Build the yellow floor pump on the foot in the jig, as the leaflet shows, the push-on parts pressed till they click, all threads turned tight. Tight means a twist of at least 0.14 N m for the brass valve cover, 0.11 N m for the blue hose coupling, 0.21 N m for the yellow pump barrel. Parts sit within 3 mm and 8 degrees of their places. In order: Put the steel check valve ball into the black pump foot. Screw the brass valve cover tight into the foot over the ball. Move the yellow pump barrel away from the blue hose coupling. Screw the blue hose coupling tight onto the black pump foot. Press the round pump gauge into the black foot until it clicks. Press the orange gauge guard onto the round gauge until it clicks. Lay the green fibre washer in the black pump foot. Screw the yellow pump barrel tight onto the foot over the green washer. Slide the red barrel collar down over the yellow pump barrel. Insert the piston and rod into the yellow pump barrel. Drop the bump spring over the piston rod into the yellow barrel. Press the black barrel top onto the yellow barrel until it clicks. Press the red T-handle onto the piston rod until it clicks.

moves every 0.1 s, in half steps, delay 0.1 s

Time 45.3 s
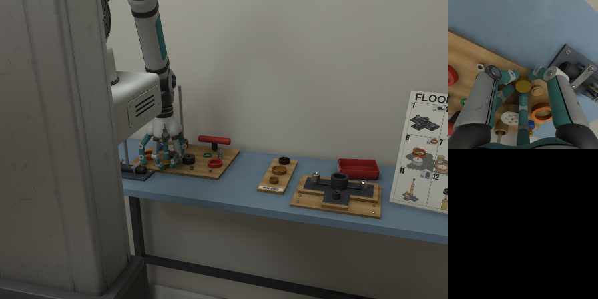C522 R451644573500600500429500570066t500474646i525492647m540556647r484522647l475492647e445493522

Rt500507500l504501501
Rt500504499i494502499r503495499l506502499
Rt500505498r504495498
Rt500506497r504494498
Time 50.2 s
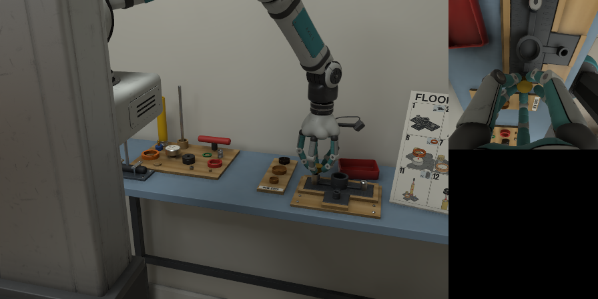C522 R559632537500600500408500461031t500481647i520493648m517523647r488519648l481494648e502498492

Rm496495500
Rm498497500
Rt500507497i488504494m495493495r507489494l511504494
Rt500513493i479507488m489486490r513482488l520507488
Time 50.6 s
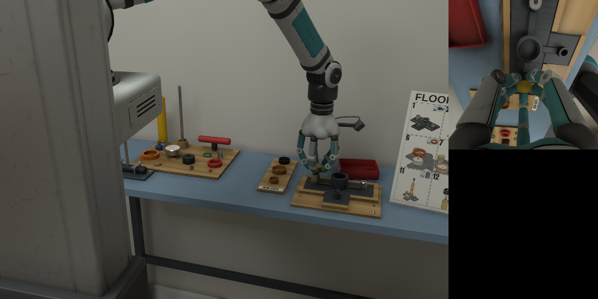C522 R559632537500600500408500461028t500481647i520493648m514519648r487518648l481494648e502498492

Rt500518489i473509482m486480485r516477483l526509483
R496496498t500517490i474509483
hold
Rm486481487
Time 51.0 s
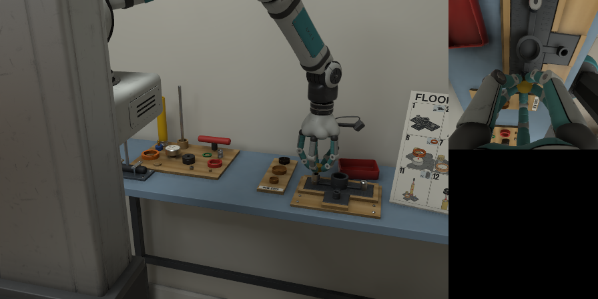C522 R559632537500600500408500461024t500483646i519494647m514518646r488517647l483494647e502498492

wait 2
R496500498
R494504499
R494508499
R496510498
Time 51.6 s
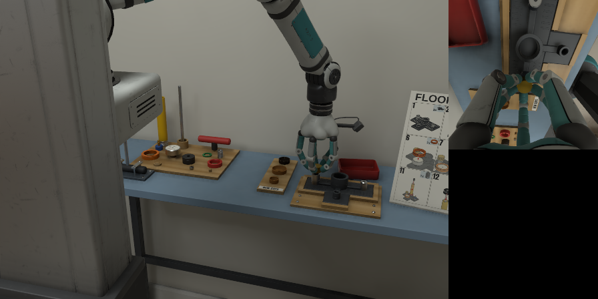C522 R559633537500600500408500461024t500483646i519494647m513518646r488517647l483494647e502498492

R499508497
R499508497
R498508499
R498510499
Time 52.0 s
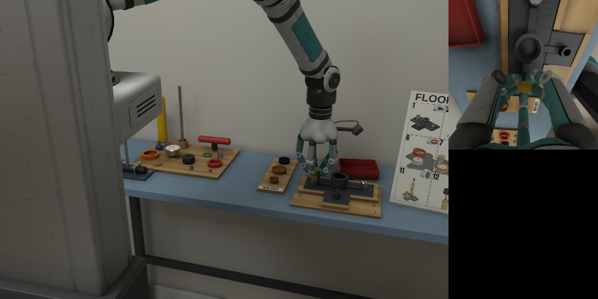C522 R559635537500600500408500461024t500483646i519494647m513518646r488517647l483494647e502500492

R498506499
R498498499
hold
R498498499
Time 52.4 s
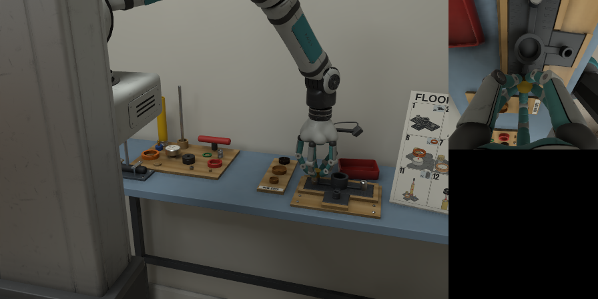C522 R559636537500600500408500461024t500483646i519494647m513518646r488517647l483494647e502501492

Rr516478484l524508485
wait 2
R498498499500506500500t500514492i475508485m487482488r515479485l522507486
R498498499500514500500t500513493i478507487m488484489r513481487l520507488
R499498497500526500500t500511494i479507488m489486490r512482488l518506489
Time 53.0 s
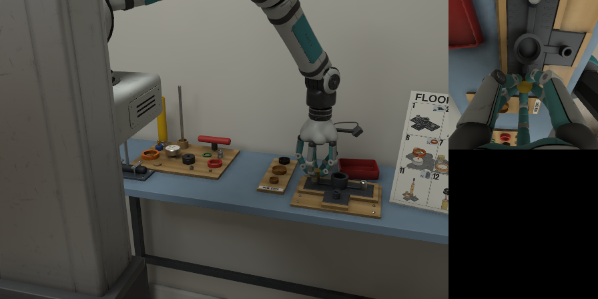C522 R559636537500600500407500464024t500483646i519493647m514518646r489517647l483495647e502501492

R499498497500544500500i481507489m489487491r511483489l517505490
R499498497500570500500t500510495m490488492r511484490l517505491
R499498497500592500500i482507490r510485490l516504491
R498498495500602500500t500509496i483507491m490489493r510485491l515504492
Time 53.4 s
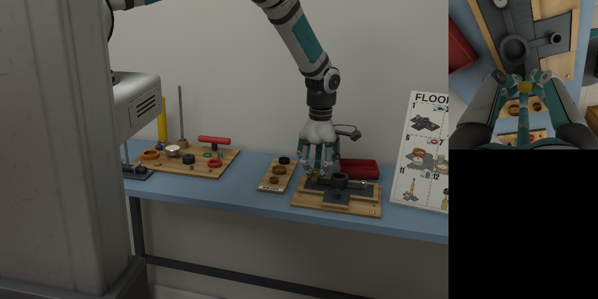C522 R559636537500600500400500503025t500483646i519493647m514518646r489517647l483495647e503501492

R498498495500604500500m491489493
R497500496500604500500t500509495
R497500496500604500500i483506491
R496498495500604500500r510486491
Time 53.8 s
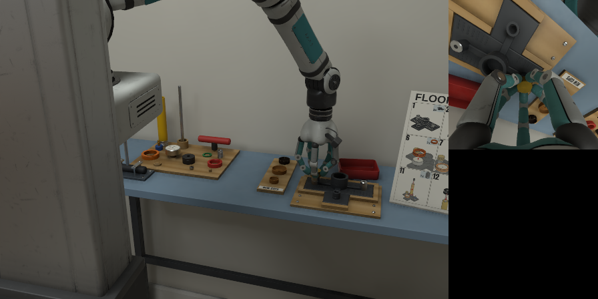C522 R559636536500600500431500572025t500482646i519493648m514518646r488517647l483494647e503500492

R496500495500604500500
R495500497500604500500
R495500497500606500500
R494500499500606500500
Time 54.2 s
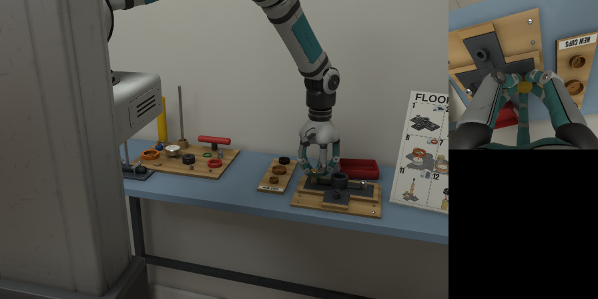C522 R558636536500600500501500600025t500482646i519493648m514518646r488517647l483494647e503500492

R494500499500604500500
R494500499500604500500
R496500500502604501500
R495500502502604501500
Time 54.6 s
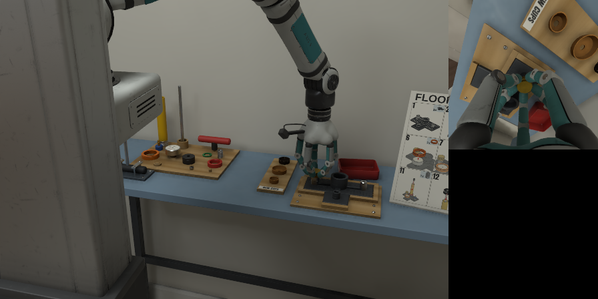C522 R558636536500600500571500571025t500482646i519493648m514518646r488517647l483494647e502500492

R495500502500604500500
R495500502500604500500
R496500503500606500500
R496500503500606500500
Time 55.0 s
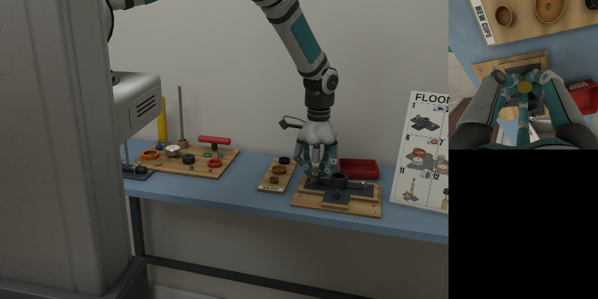C522 R557636536500600500600500501025t500482646i519493648m514518646r488517647l483494647e502500492

R498500504500604500500
R498500504500604500500
R498500504501604498500
R501500503501604498500
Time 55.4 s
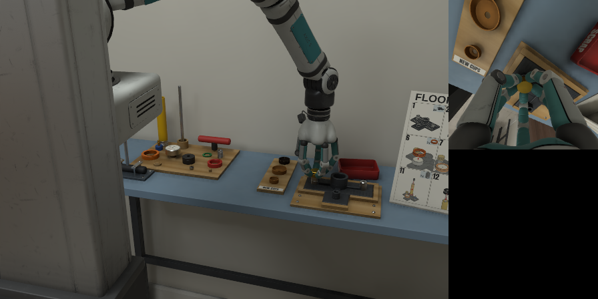C522 R557636537499600500572500431025t500483646i519494647m514518646r488518647l483495647e502500492

R501500503500604500500
R501500503500606500500
R502500501501606498500
R502500501501604498500
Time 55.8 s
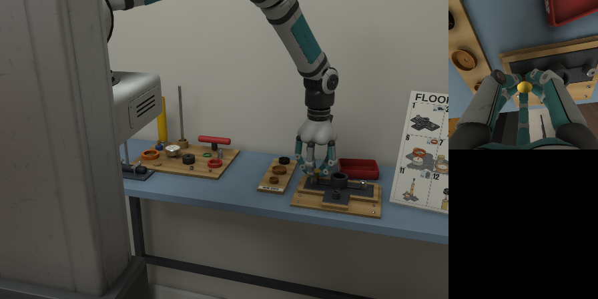C522 R558636537500600500502500400025t500483646i519494648m514518646r488518647l483495647e502501493

R502500501500594500500
R503500499500572500500t500508496i484507491m491490494r509485491l515503492
R501500498500546500500
R500500500
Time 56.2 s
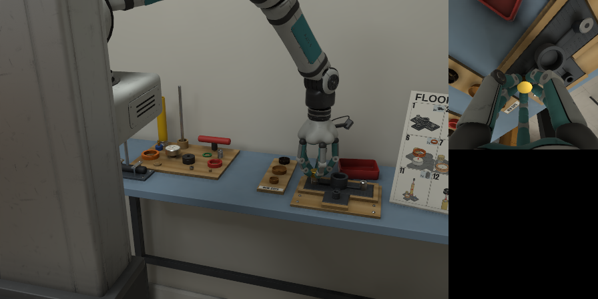C522 R558636537500600500445500417025t500483646i519494648m514518646r488517647l483494647e502501493

hold
R500500500501500498500
hold
hold
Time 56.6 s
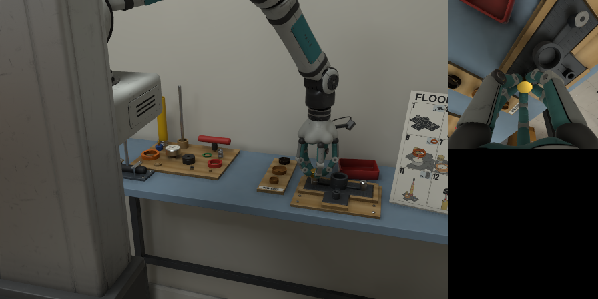C522 R558636537500600500440500420025t500483646i520494648m513519646r488517647l483494647e502501493

R498498499500500500500
hold
hold
Ri483506491m492489494l514505492
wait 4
R498500499500494500500t500506497i487504493m494491495r508489493l511504494
R500500500500486500500t500502499i495501498m498497498r503496498l504501498
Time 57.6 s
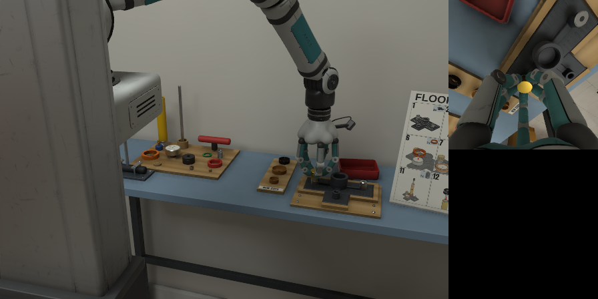C522 R558636537500600500441500419025t500483646i520494648m514519646r488517647l483494647e502501493

R500500500500472500500t500499500i501500500m501500500r500501500l499500500
R500500500502456501500
R501500498502430501500t500499500m501500500r500500499
R499500497500406500500t500499500i500499500l499500500
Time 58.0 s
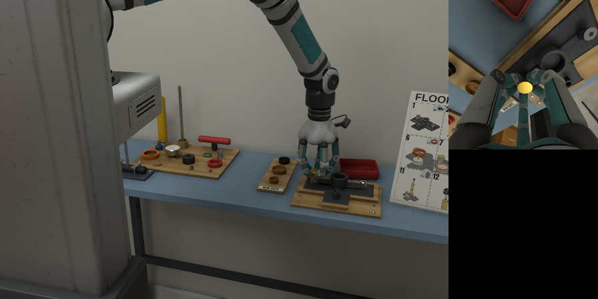C522 R558636537500600500463500407029t500481646i521494648m515521647r486519648l482494647e502501493

R499498497501396498500t500497500i503499500m501502500r500502500l497499500
R499498497501396498500t500494500i505498499m503504499r498504499l493498499
R501496498500396500500i504498499m502504500l493498499
R498498499500396500500m501502500r499501499l496499499
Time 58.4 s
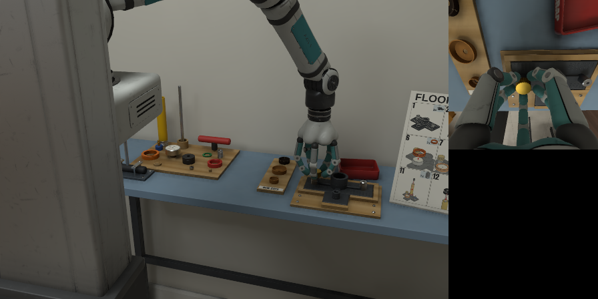C522 R558637537500600500537500407036t500477646i524493647m516522646r485522647l477492647e502501492

R498498499500396500500i500499500m500500501l499500500
R496498498500396500500t500499500m499498500r501499500
R498496499500396500500
R499498497500396500500m499498500
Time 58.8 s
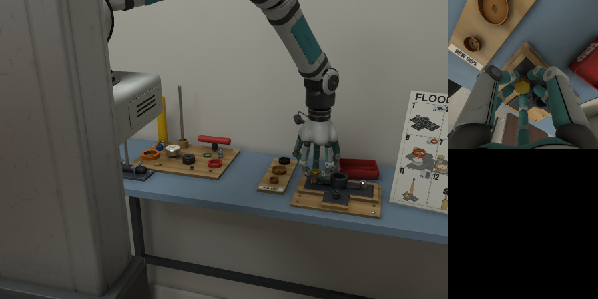C522 R558637537500600500592500460038t500474646i525491647m517523647r484522647l475491647e502501492

R499498497500394500500r500499500
R497498496500394500500m499499500
R498496499500396500500
R498496499500396500500
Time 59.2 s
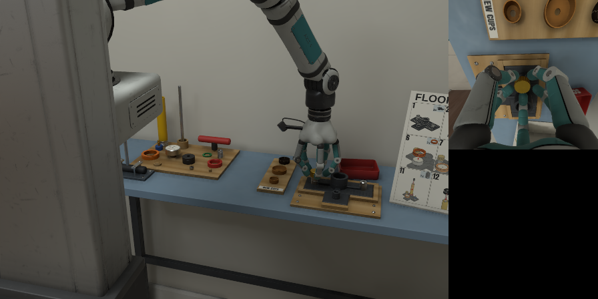C522 R558636537500600500593500536037t500474646i525491647m516521647r485521647l475491647e502501492

R498498499500396500500
R498498499500396500500
R498498499500396500500
R497498496500396500500
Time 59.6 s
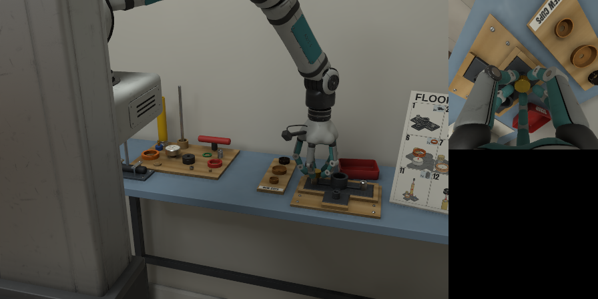C522 R558636537500600500541500591036t500474646i525491647m515521647r484521647l475491647e502501492

R497498496500396500500
R498498499500396500500
R498498499500396500500
R498498499500396500500
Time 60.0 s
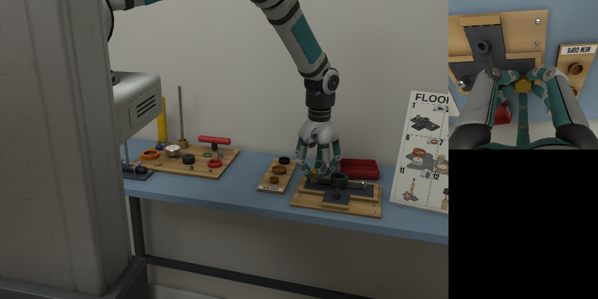C522 R558636537500600500466500594036t500474646i525491647m515521647r484521647l475491647e502501492

R499496497500396500500
R499496497501396498500
R497498496501394498500
R498498499500394500500
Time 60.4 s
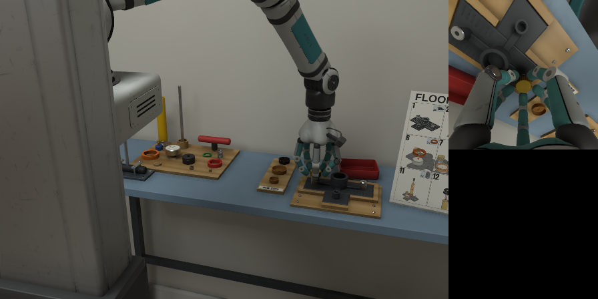C522 R558636537500600500410500543036t500474646i525491647m515521647r484521647l475491647e502500492

R498498499500396500500
R498498499500408500500
R499498497500430500500
R498498499500454500500
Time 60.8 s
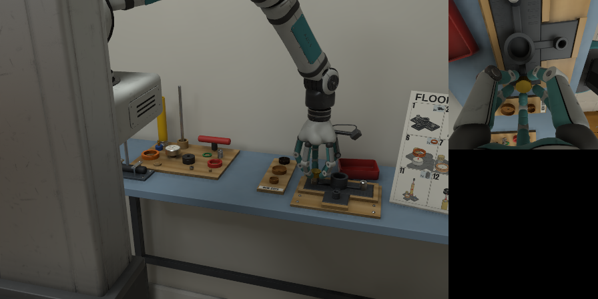C522 R558636537500600500404500474036t500474646i525491647m515521647r484521647l475491647e502500492

hold
R498496499500494500500
hold
hold
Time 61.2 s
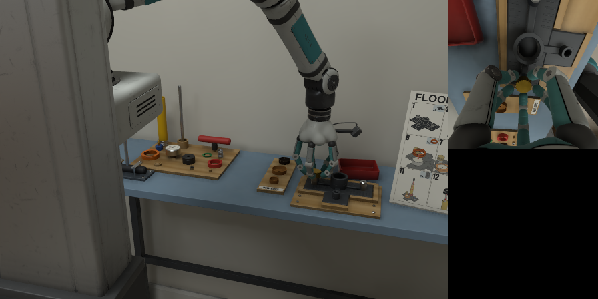C522 R558636537500600500409500459036t500474646i525491647m515521647r484521647l475491647e502500492

R498498499500508500500t500502501i497502500m498497500r502497500l503501500
R498498499500516500500t500504501i495502500m497496500r503496500l505502500
R496498498500528500500t500505500i495502500m497496500r503496500
R497498496501544498500t500506500i494502500m497495500r504495500l505502500
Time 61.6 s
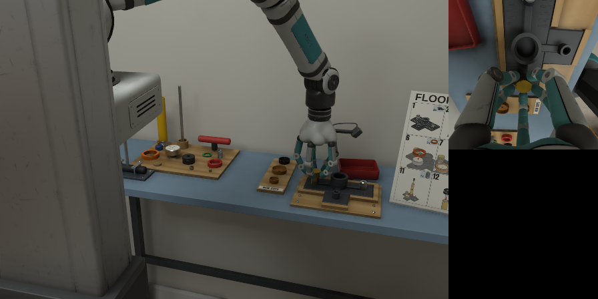C522 R558636537500600500406500467030t500477647i522493647m514519647r486518647l478493647e502500492

R498498499501568498500t500506500i499501500m500499500r504495500l505502500
R498498499500590500500t500502499i497501498m498498498r502497498l502500499
R498500499500602500500t500505496i491503495m494493495r504493495l507501496
R499500497500606500500t500509494i486505492m491489493r507489492l511503493
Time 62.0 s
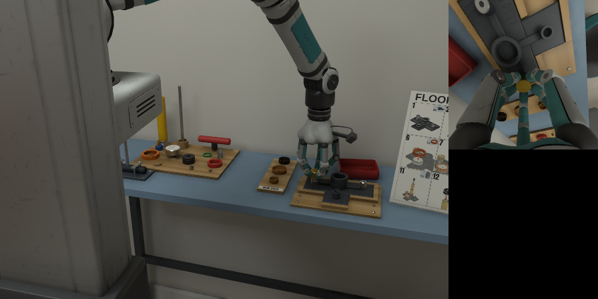C522 R558636537500600500402500521027t500479648i521493647m513517647r488517648l480494647e502500492

R498498499500606500500t500511494i485506492m490488493r508487492l513504493
R498498499500604500500t500510495m491489493l513503493
R498498499500604500500
R498498499500604500500
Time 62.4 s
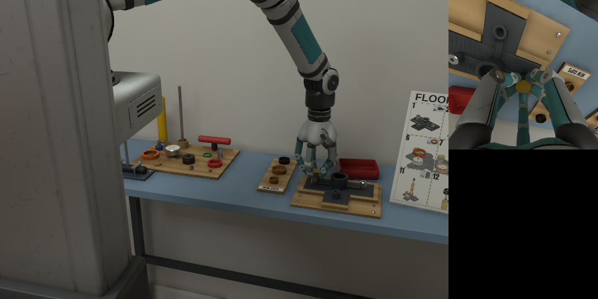C522 R558636536500600500446500584025t500480646i519494646m512516646r489516646l481494646e502500492

R498496499500604500500
R498496499501604498500
R498498499501606498500
R498498499500606500500
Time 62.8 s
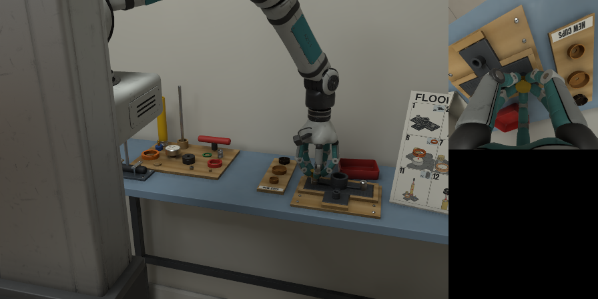C522 R558636536500600500520500598025t500480646i519494646m512516646r488516646l481494646e502500492

R498496499500604500500
R498498499500604500500
R498498499500604500500
R498496499500604500500
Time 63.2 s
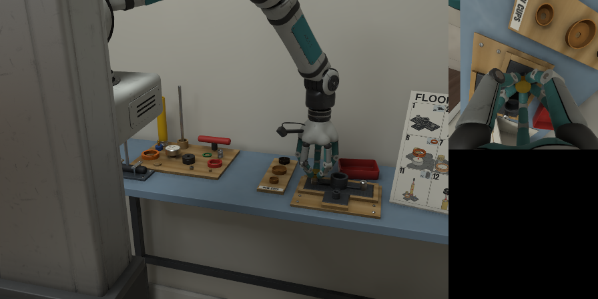C522 R558637536500600500583500556025t500480646i519494646m511516646r488516646l481494646e502501492

R498498499500604500500i486504493m493489494r508488493
R498498499501606498500
R498496499501606498500
R498498499500604500500
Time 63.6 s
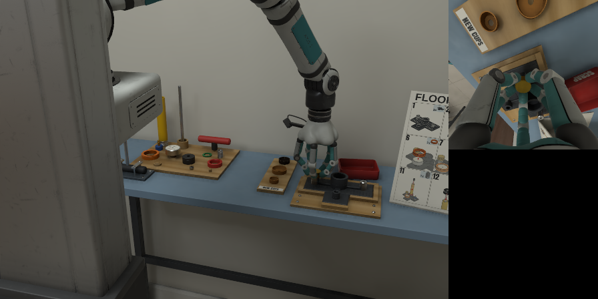C522 R558637536500600500598500481025t500480646i519493646m512516646r488516646l481494646e502501492

R498498499500604500500
R498496499500604500500
R498498499500604500500
R498498499500606500500
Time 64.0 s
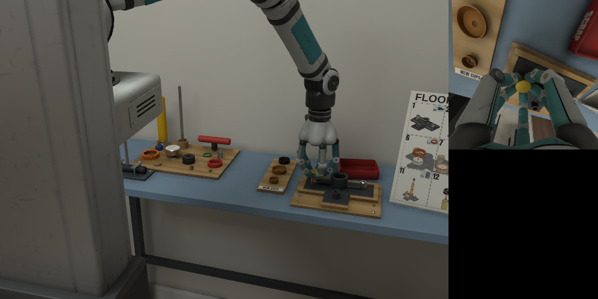C522 R558637536500600500557500418025t500480646i519493646m512516646r488516646l481494646e502501492

R498496499500606500500
R498498499500604500500
R498498499501604498500
R498496499501594498500
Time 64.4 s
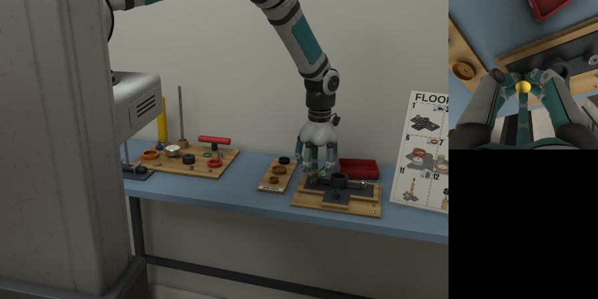C522 R558637536500600500483500401025t500480646i519493646m512516646r488516646l481494646e503501492

R498498499500572500500
R498498499500546500500
R498496499500520500500r507488493l514502493
hold
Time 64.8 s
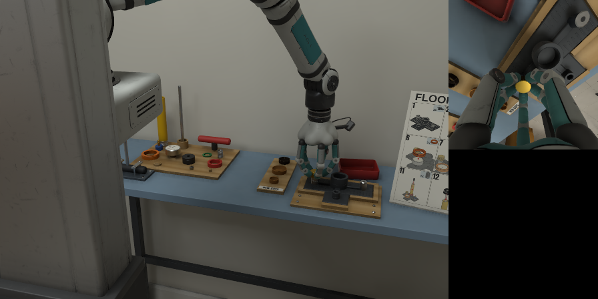C522 R558637536500600500441500419025t500480646i519493647m512516646r488516646l481494646e502500492

hold
R498498499500494500500t500506497i492502496m496494496r504493496l508501496
R498498499500486500500t500501500i499500500m500499500r501499500l501500500
R498496499500472500500t500499500i501500500m501500500r500501500l499500500
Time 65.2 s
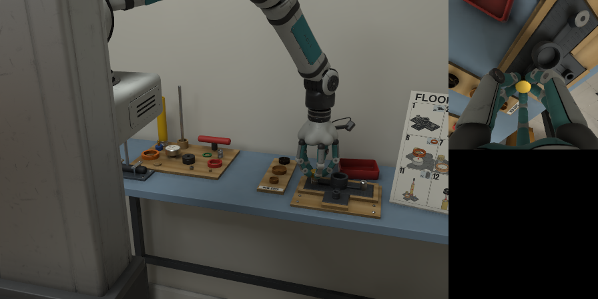C522 R558637536500600500443500418025t500479647i520493647m512517646r488516647l481493646e502501492

R498498499500456500500m501500500r500501500
R498498499500430500500t500499499i500500499m501500499l499500499
R498498499500408500500i501499499m501500499r500501499
R499498497502398501500t500496500i503498500m502503500r498503500l496499500
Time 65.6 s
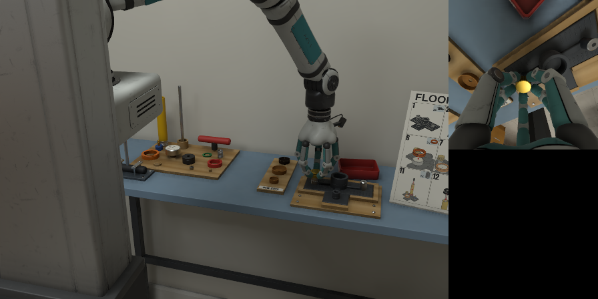C522 R558637537500600500481500402029t500478646i521493647m513518647r487518647l479493646e502501492

R499498497502396501500t500497500m502503500r498504499
R499498497500396500500r498503500l498500500
R498498499500396500500i501500500r499501500l499500500
R498498499500396500500
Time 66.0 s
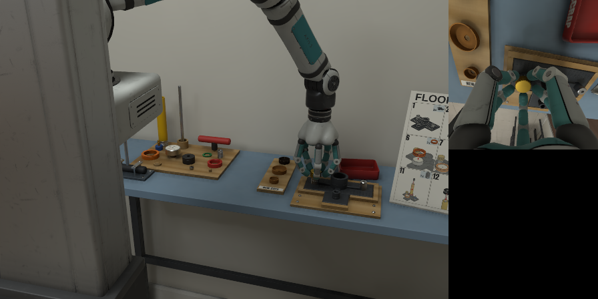C522 R558637536500600500555500416036t500475646i524492647m515521646r485521646l476492646e503501492

R498498499500396500500
R498496499500396500500
R498496499500396500500t500499500
R498498499500394500500
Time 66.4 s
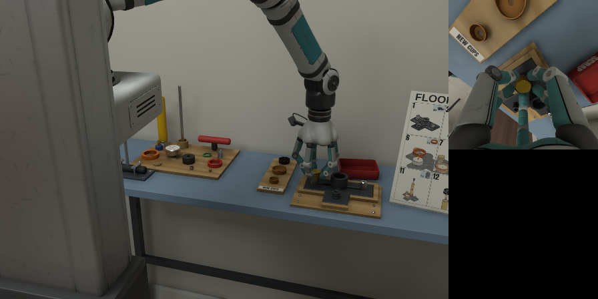C522 R558637537500600500598500478036t500475646i524492647m515521646r485521646l476492646e502501492

R498498499500394500500
R498498499500396500500
R498498499500396500500
R499498497500396500500
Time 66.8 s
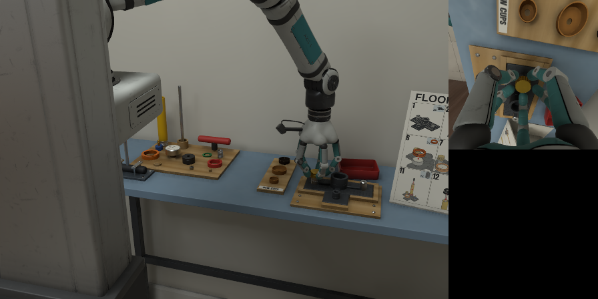C522 R558637537500600500585500553036t500474646i524492647m515521646r485521646l476492646e502501492

R499498497500396500500
R498498499500396500500
R498498499500396500500
R498496499500396500500
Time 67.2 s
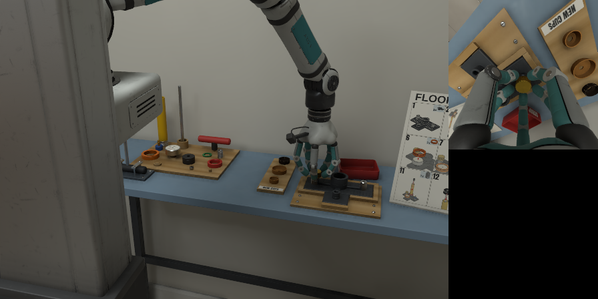C522 R558637537500600500523500597036t500474646i524492647m515521646r485521646l476492646e502501492

R498496499500396500500
R498498499500396500500
R498498499500396500500
R499498497500396500500
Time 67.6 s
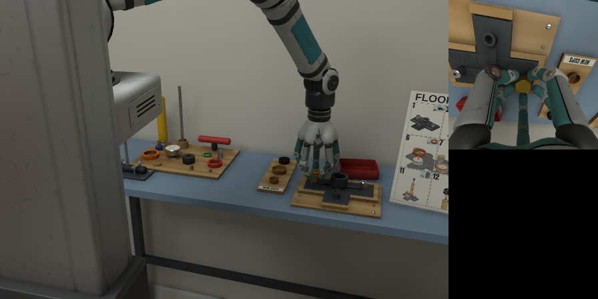C522 R558637537500600500449500586036t500474646i524492647m515521646r485521646l476492646e502501492

R499498497500396500500
R496498498500394500500
R498498499500394500500
R498496499500396500500
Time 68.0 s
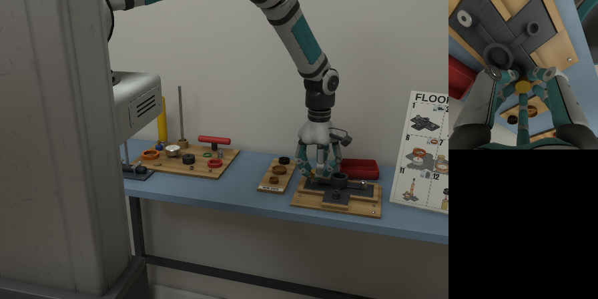C522 R558637536500600500403500524036t500474646i524492647m515521646r485521646l476492646e502501492

R498498499500408500500
R498498499502428501500
R498498499502454501500
R499496497501480498500
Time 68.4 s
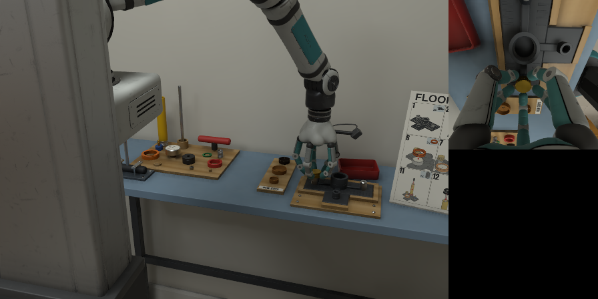C522 R558637537500600500407500464036t500474646i524492647m515521646r485521646l476492646e502501492

hold
R498498499500500500500
hold
hold
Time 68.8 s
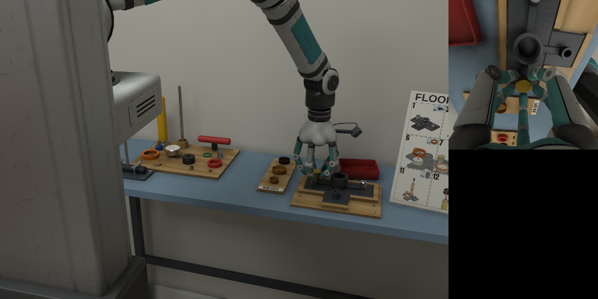C522 R558637536500600500408500460036t500474646i524492647m515521646r485521646l476492646e502500492

R498498499500506500500t500502500i497501500m498498500r502498500l502501500
R498498499500514500500t500504500i495502500m497496500r503496500l504501500
R498498499500528500500t500504500i495502500
R498496499500544500500t500504500i495502500m497496500r503496500l504501500
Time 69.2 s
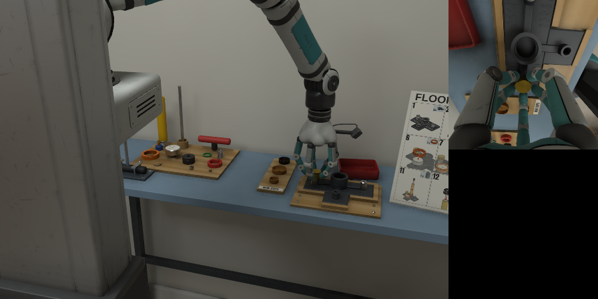C522 R558637537500600500406500467031t500476646i521493647m513519647r487519647l478493646e502501492

R498496499500570500500t500504500i499500499m497496500r503496500l504501500
R498498499501592498500t500501500i498501499m499499499r500499499l501500500
R498498499501602498500t500503498i492503496m496495496r503494496l505501497
R499498497500604500500t500507496i487505494m493491494r506490494l510503494
